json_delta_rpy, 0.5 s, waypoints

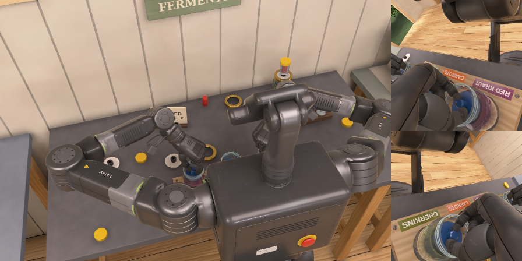R 291 -121 125, 0 1 -100, -61 79 0, 5, tips 15 32 124, 16 60 124, 7 45 63, -10 43 56, -22 41 51. L 290 138 125, 0 -1 -100, 61 79 0, 5, tips 16 -33 124, 15 -61 125, 6 -46 63, -10 -43 56, -22 -41 51. Base. Camera -426 250 1134, 65 -12 -75, -23 -97 -5

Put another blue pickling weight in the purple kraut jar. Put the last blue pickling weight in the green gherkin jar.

{"right": {"position": {"x": -0.4, "y": -1.2, "z": 13.5}, "rotation": {"roll": 0.1, "pitch": 0.2, "yaw": 0.1}, "grip": 0.17, "thumb": {"thumb_x": 0.9, "thumb_y": -7.7, "thumb_z": 1.0}, "index": {"index_x": -1.3, "index_y": 6.7, "index_z": 2.1}, "middle": {"middle_x": -0.1, "middle_y": -0.5, "middle_z": 0.2}, "ring": {"ring_x": -0.3, "ring_y": -0.5, "ring_z": 0.1}, "little": {"little_x": 0.5, "little_y": -0.2, "little_z": 0.2}}, "left": {"position": {"x": -0.2, "y": -0.7, "z": 13.7}, "rotation": {"roll": -0.1, "pitch": 0.1, "yaw": 0.0}, "grip": 0.12, "thumb": {"thumb_x": 0.0, "thumb_y": 4.6, "thumb_z": 0.6}, "index": {"index_x": -0.9, "index_y": -4.9, "index_z": 0.5}, "middle": {"middle_x": -0.1, "middle_y": 0.0, "middle_z": -0.1}, "ring": {"ring_x": -0.3, "ring_y": 0.1, "ring_z": 0.1}, "little": {"little_x": 0.5, "little_y": 0.0, "little_z": 0.0}}, "base": {"forward": 0.0, "left": 0.1, "turn_left": 0.0}}
